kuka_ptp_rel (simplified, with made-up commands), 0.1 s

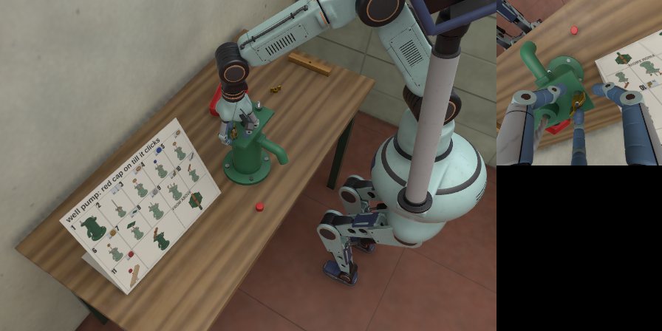R joints -40 22 90 -8 61 13, 388 327 970, 0 -1 -100, 86 51 0, 45, tips 0 -31 147, 26 15 146, -27 15 147. Torso joints 210. Base. Camera -79 982 1897, 32 -50 -80, -84 -54 0

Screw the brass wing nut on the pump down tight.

PTP_REL {A1 0.03, A2 -0.37, A3 0.61, A4 -0.02, A5 -0.25, A6 0.01}
